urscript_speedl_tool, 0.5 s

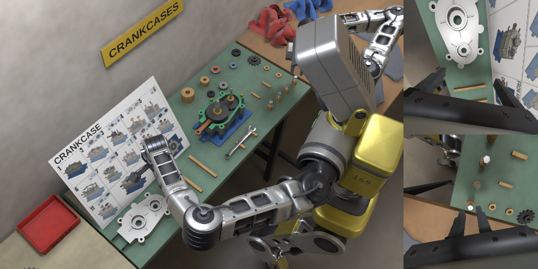R 361 1206 1105, 0 100 0, -98 0 19, 25. L -128 1180 615, 0 100 1, -43 -1 90, 110. Base. Camera 1282, 0 83 56, 100 0 0

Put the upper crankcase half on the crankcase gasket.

speedl(in_tool([0.000, 0.000, 0.000, 0.00, 0.00, 0.00]), a=5) # right
rq_move(197) # right
speedl(in_tool([0.177, -0.092, 0.064, 0.01, -0.01, -0.64]), a=5) # left
rq_move(0) # left
set_base([0.000, 0.000, 0.000])
